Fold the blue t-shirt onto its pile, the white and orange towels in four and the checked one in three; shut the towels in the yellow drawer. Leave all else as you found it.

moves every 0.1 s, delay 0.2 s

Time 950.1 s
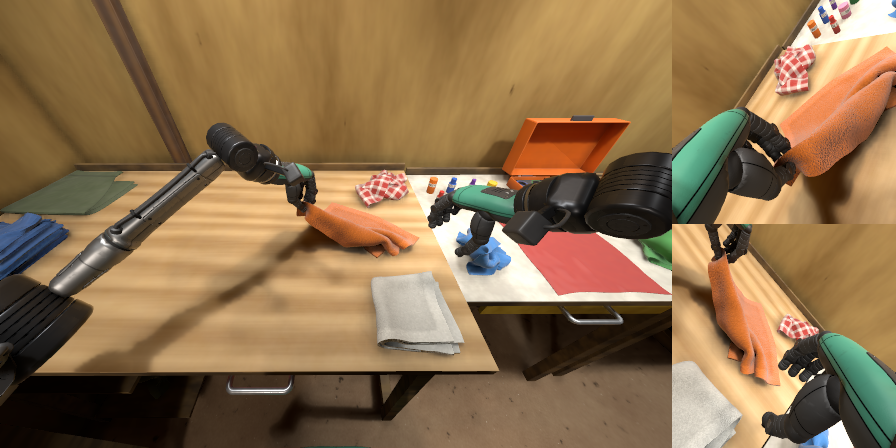C542 R550575323492598517458481589053t515513624i521581625m504581625r488581622l472584609e628536235 L480582356506599509444510418001t516456622i522441625m505440625r487446622l473444609e407568279 E500532

R487501508499495499500 L482502488499504500500
R486501508499495500500 L482502488499504500500
R486502508499496500500 L482502489500503500500
R486502508499496499500e495495517 L482502488500503500500
R486501508499496499500 L482501488499503500500
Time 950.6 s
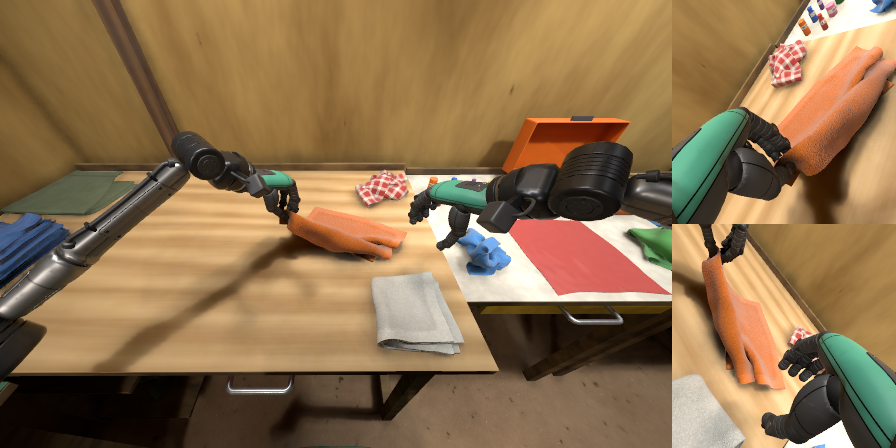C542 R543575328491598515450482585054t515512624i521581625m504581625r488581622l472584609e626536244 L471583350506599508439510422001t516456622i522441625m505440625r487446622l473444609e398568271 E500532

R486501508500495499500 L482501488499504500500
R486502508499495500500 L482501488500504500500
R486502508499496500500i500501500m500501500r500501500l500501500 L483502488500503500500
R485501508499496500500 L482501488500503500500
R484501509500495499500 L482501487500503499500
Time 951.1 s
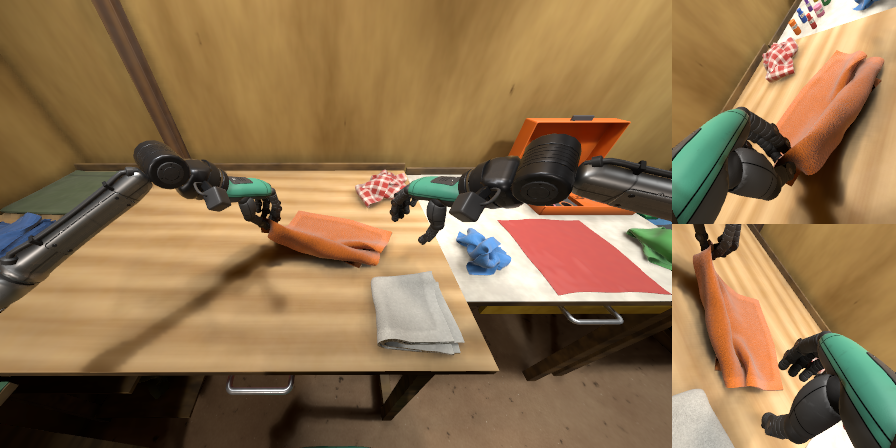C542 R535577332491599512443485580054t515512624i521581625m504581625r488581622l472584609e622534254 L461584343507599508434510426001t517456622i522441625m505440625r487446622l473444609e390566263 E500532

R484502509500494499500 L482500487500503499500
R483502509499494499500 L483500488500503499500
R483502510499494499500 L482500488501503499500
R483502510499495499500 L482500487501503499500
R483502510499495499500 L483500487501503499500
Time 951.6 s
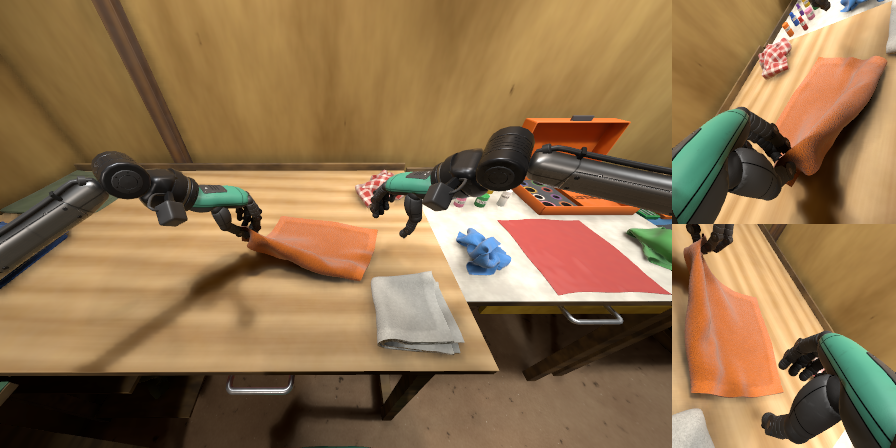C542 R526578337492599510434487574054t515512624i521582625m504582625r487582622l472585609e617534263 L452584337509599508430512430001t517456622i522441625m505440625r487446622l473444609e382563253 E500532

R483502510499494499500 L483499487500503499500
R484502509499495500500 L484499488500503499500i498518493
R486501508500496500500e489497512 L486500490501502499500
R490501506500497500500 L489500493
R494500503500498499500 L493500495500501500500
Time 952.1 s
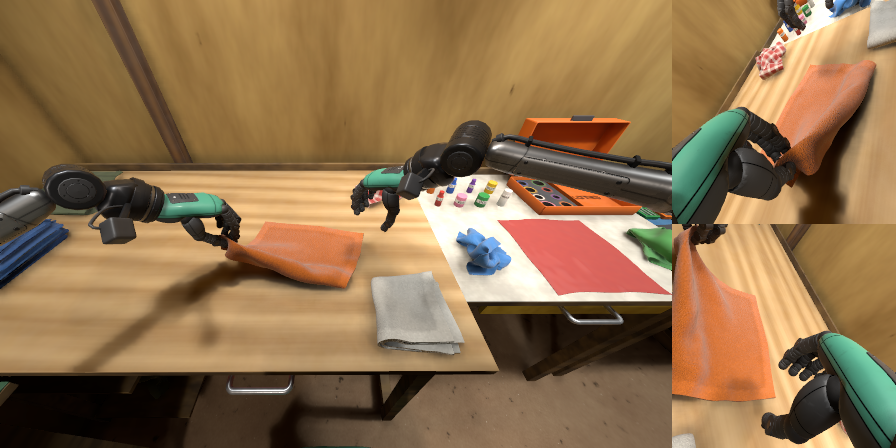C542 R518579342492599507427490568054t515512624i521582625m504582625r487582622l472585609e609534273 L443584330511599510427514434001t516456622i521441625m505441625r487446622l473444609e376555241 E500532

R498500501 L497499498
R499500501500499500500
R500500500
hold
hold
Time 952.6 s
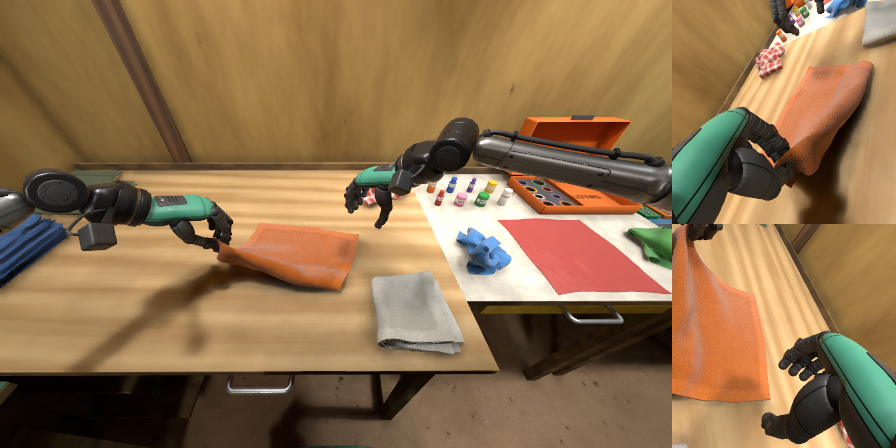C542 R515579343493600507425490565054t515512624i521582625m504582625r487582622l472585609e606533275 L440584329511599510426515435001t516456622i520441625m505441625r487446622l473444609e374550237 E500532

R500500500500502500500t500503500i500499500m500499500r500498500l500497500 L500502498
R500501501500504500500t500508500i500496500m500498500 L499504498500499500500
R499503501500506499500t500503500i500499500m500499500r500498500 L498507497499498500500
R498504502499508499500t500507500i500496500m500497500 L498510495499497501500
R497504502499509499500t500497500i500500501m500499500 L498513494499496501500
R496504503499510499500i500500501 L498514495499495501500
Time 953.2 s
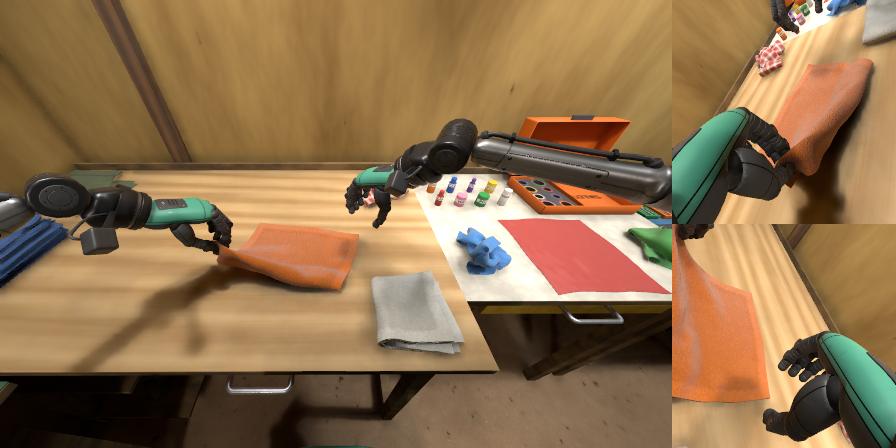C542 R515580344494600507429491569047t515517624i521579625m504581625r488581622l472582609e606533276 L440586328511599510427514433001t516456622i520441625m505441625r487446622l473444609e373549236 E500532

R496505502499511499500i500501500 L498515494499495501500
R497505503499511499500 L497515494499495502500
R497504502499510499500 L497514495499496501500
R498504502500509500500 L498511496499496501500
R499503502500507500500 L499508496499497501500
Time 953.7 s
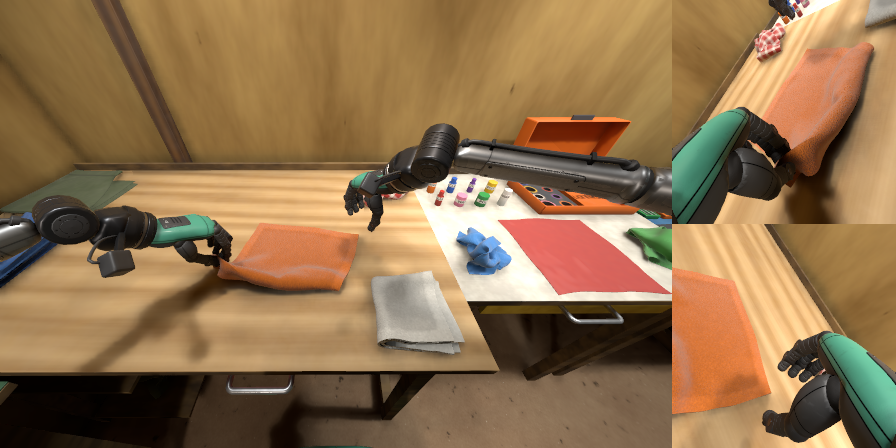C542 R513583345496600505443494582049t515515624i521579626m504579625r488580622l472582609e603533279 L438594325508599508433511427001t516456622i520441625m505441625r487446622l473444609e372544233 E500532

R499502501499504499500 L499505497
L500503499500499500500
R500500500500501500500 L500501500
hold
hold
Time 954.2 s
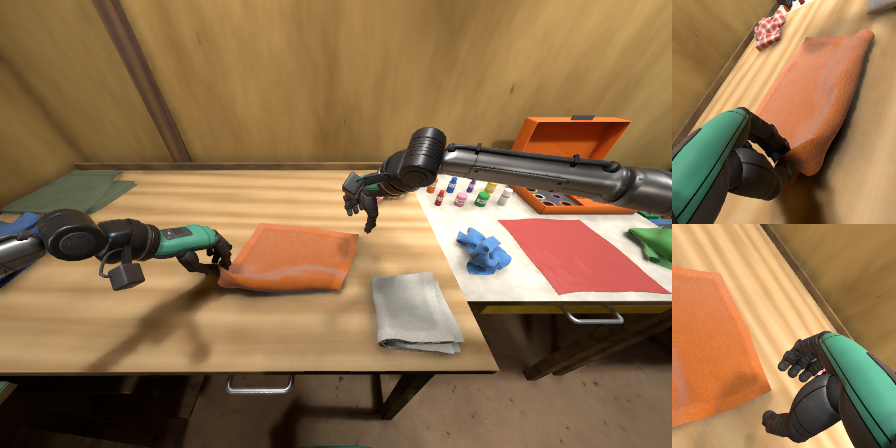C542 R513584346498600504452495587050t515515624i521579625m504579625r488580622l472582609e601533280 L437598323506599508436510424001t516456622i520441625m505441625r487446622l473444609e372543232 E500532

hold
Lt503476488i500516493m500509496
Lt502483492i500513495m500507497
Lt501485494i500511496m500506498
Lt501491496i499509497m500504498r500499500l500499500
Lt499502500i500503499m500501499r500495500l500495500
Lt499511502i500497500m500497500r500492500l499491500
Lt499512502i500496500m500497500r500492500l500493500
Lt499512502i500495500m500496500l500495500
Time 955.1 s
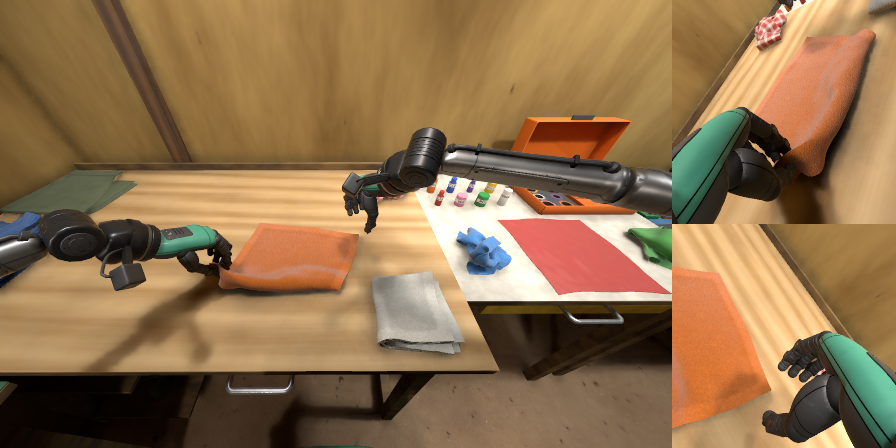C542 R513584346498600504452495588050t515515624i521579625m504579625r488580622l472582609e601533280 L438598324507599508436510424004t516459622i521441625m504440625r487443622l473441609e372543232 E500532

Lt500505501i500498500m500499500
Lt500501500
Lt500501500i500498500m500498500r500497500l500497500
Lm500497500l500497500
Lt500502500
hold
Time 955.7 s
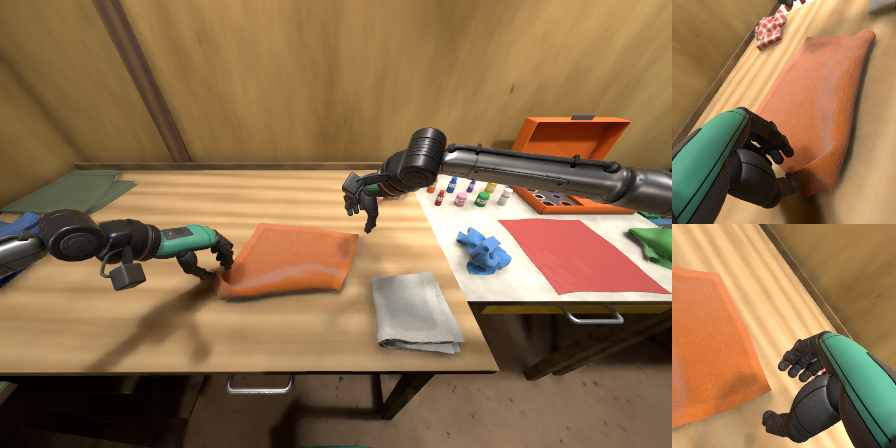C542 R513584346498600504452495588050t515515624i521579625m504579625r488580622l472582609e601533280 L438598324507599508436510424020t515471624i521436625m504436625r487435622l472434609e372543232 E500532

Lt500503500i500497500m500498500r500498500l500497500
Lt500503500m500497500r500497500l500497500
hold
hold
Lt500503500i500497500m500498500r500498500l500498500
Lt500503500i500497500m500497500r500497500l500497500
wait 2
Lt500503500i500498500m500498500r500498500l500497500
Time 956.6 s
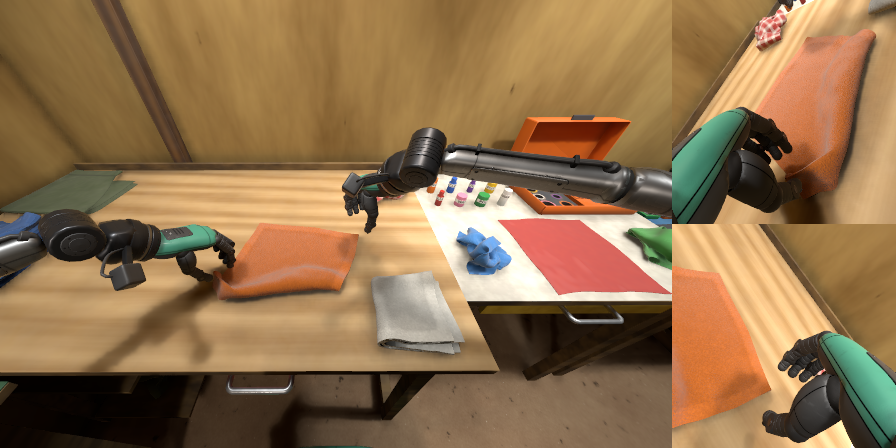C542 R513584346498600504452495588050t515515624i521579625m504579625r488580622l472582609e601533280 L438598324507599508436510424032t515477624i521429625m504429625r487429622l473427609e372543232 E500532

Lt500503500i500497500m500497500r500497500l500497500
Ll500497500
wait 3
R499500500500501500500 L500497501500499500500t501506500i500495500m500495500r500495500l500495500
R499501500500503500500 L500493503
R499503501500506500500e497497502 L500488505500497500500
R498504501500508500500 L500485507500496500500t500502500
R497503502500510500500 L501483510500495500500
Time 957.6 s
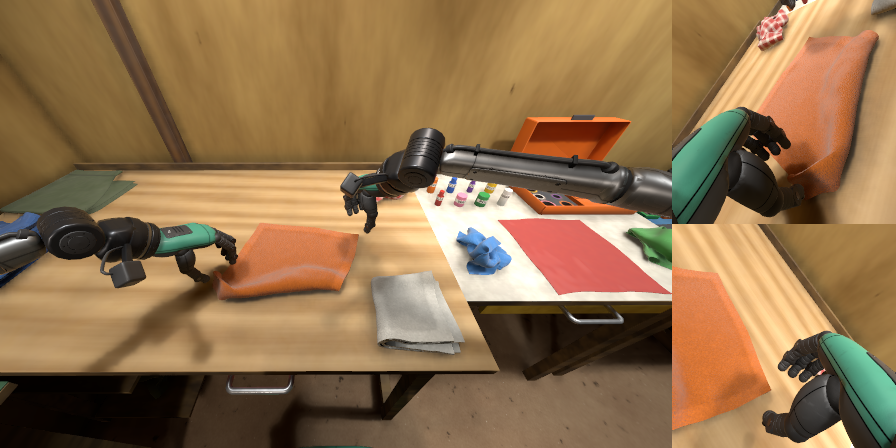C542 R513584346498600505454495589050t515515624i521579625m504579625r488580622l472582609e600533281 L438597324507599508437510423046t515484624i521423625m504422625r487422622l472419609e372543233 E500532

R497504502500511500500 L502484513500494500500
R497505503500510500500 L504487516500493501500
R497506503500509500500 L505492518499493501500
R497506503499508500500 L506497520499493501500e511523523
R497506503499508499500 L507500522499493501500
